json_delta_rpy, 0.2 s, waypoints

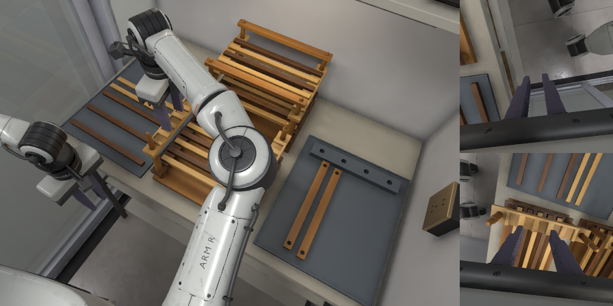R 566 -75 213, 4 -2 -100, 99 -16 4, 53. L 356 73 87, -2 -5 -100, -95 32 0, 24. Base. Camera 128 -294 846, 50 8 -86, 22 -97 4

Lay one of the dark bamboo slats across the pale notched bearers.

{"right": {"position": {"x": -23.5, "y": -5.2, "z": 0.0}, "rotation": {"roll": 0.3, "pitch": 0.4, "yaw": 9.5}}, "left": {"position": {"x": 48.5, "y": 8.6, "z": -10.0}, "rotation": {"roll": -2.0, "pitch": 0.6, "yaw": 0.0}}, "base": {"forward": 0.0, "left": -0.1, "turn_left": 0.0}}
